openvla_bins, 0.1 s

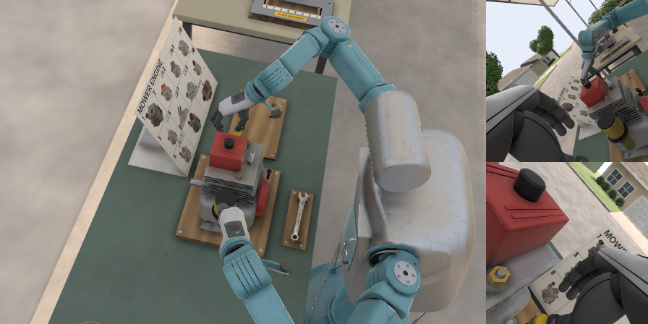R -38 -97 1541, -11 58 81, -99 -1 -13, 33, tips 15 23 124, 21 71 126, 4 71 126. L -29 151 1176, -16 27 95, 19 95 -24, 41, tips 15 -19 125, 21 -74 126, 4 -74 125. Base. Camera 2169, 9 -58 -81

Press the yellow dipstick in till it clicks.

128 128 128 128 128 128 89 128 128 128 128 128 128 128 128 128 128 128 128 128 128 128 108 128 128 128 128 128 128 128 128 128 128 128 128
